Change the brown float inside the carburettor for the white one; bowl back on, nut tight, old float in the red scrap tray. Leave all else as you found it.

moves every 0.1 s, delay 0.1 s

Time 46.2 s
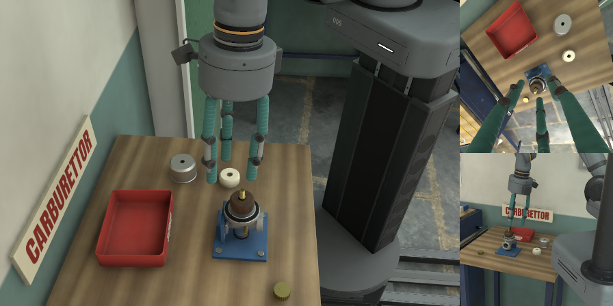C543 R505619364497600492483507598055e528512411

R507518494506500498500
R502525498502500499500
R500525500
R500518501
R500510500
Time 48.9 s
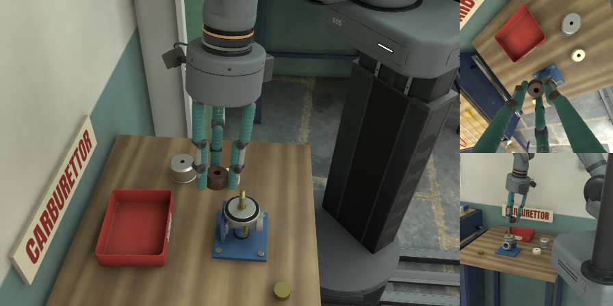C543 R495619362489597479491520598037e525510417

R468513502491510504500
R463517503495512502500
R461520503498513500500
R465519503503511497500
R472517504508509494500
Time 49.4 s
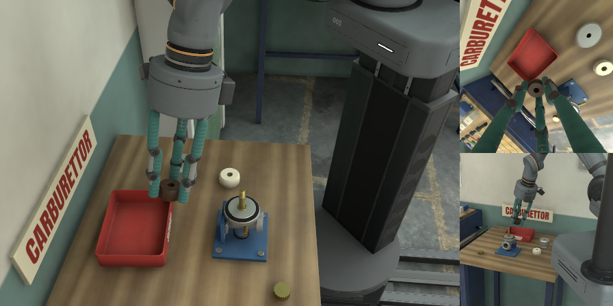C543 R478627363482595475510527596037e517515417

R477515503510508492500
R480514502511506491500
R481515503511505491500
R482516504510505492500
R489515502507503495500
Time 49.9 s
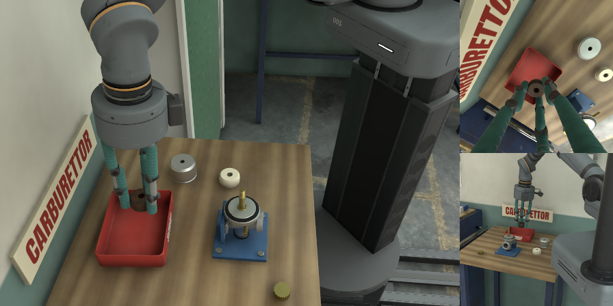C543 R466636366497600496525505597037e505531407

R495513500503501498500
R499507500
hold
hold
hold
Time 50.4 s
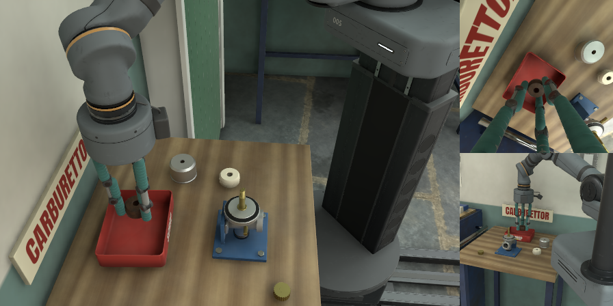C543 R464640366500600500527500596037e500540403

hold
hold
R500507500
R499516501
R499521501
R500521500
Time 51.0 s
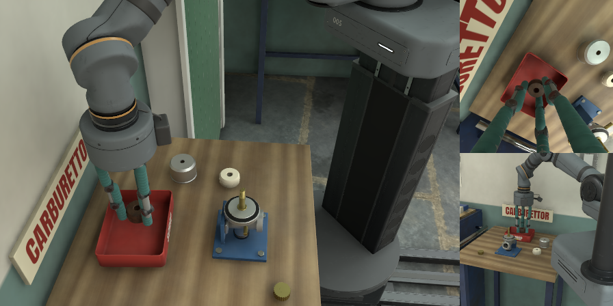C543 R463645366500600500527500596037e500542403

R500516500
R500510500
R500505500
hold
hold
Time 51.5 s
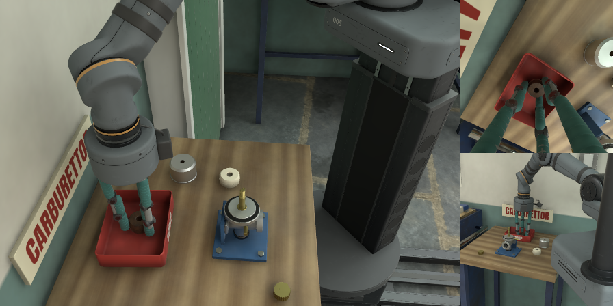C543 R463651366500600500527500596037e499546402

R500502500500500500512
hold
hold
hold
hold
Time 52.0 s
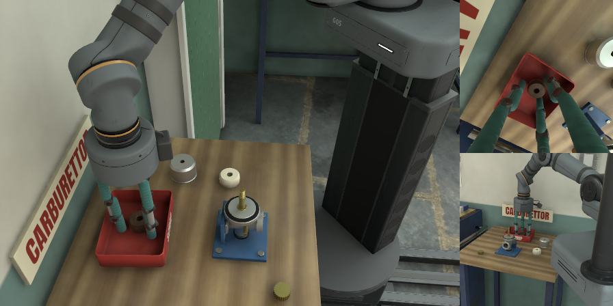C543 R463651366500600500527500596049e499546402

hold
R500495500
R500487500
R500480501
R501476501499500501500
R505477503497500503510
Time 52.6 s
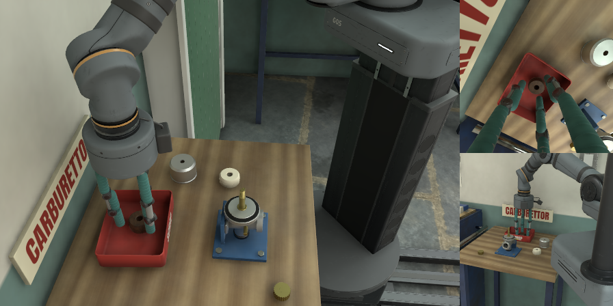C543 R463645366500600499527501596049e500540404

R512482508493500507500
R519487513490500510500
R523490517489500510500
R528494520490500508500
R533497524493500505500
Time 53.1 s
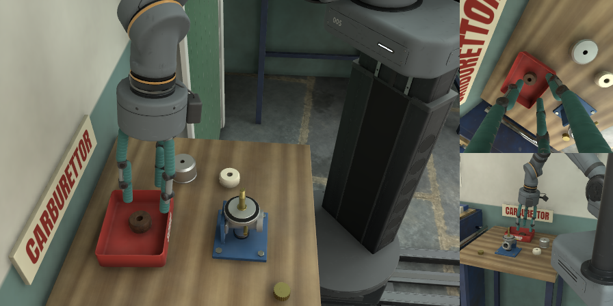C543 R472637372484597484525520595059e511520416

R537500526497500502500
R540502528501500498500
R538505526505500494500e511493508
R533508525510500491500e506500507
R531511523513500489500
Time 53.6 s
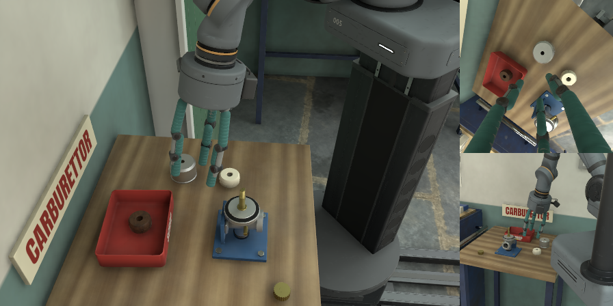C543 R490636384483597481525523594059e518512420

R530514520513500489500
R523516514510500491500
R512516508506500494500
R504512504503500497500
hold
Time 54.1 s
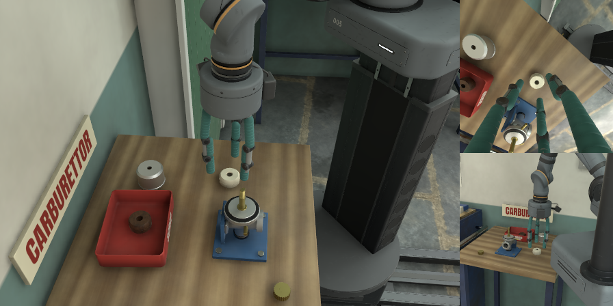C543 R503644393500600499527501596059e517518415

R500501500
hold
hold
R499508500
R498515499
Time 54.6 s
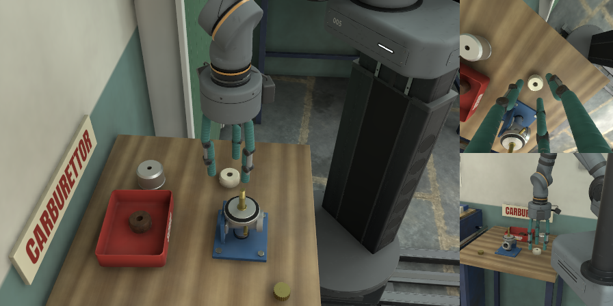C543 R504645394500600500527500596059e517518414

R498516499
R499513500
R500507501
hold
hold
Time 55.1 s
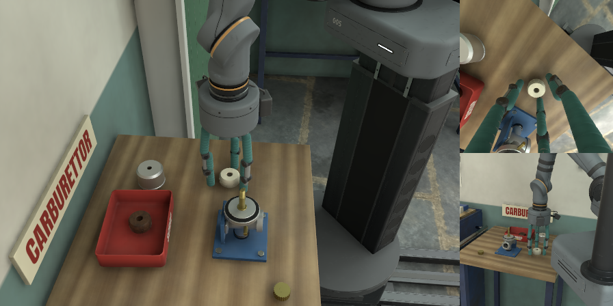C543 R503652393500600500527500596059e514523411

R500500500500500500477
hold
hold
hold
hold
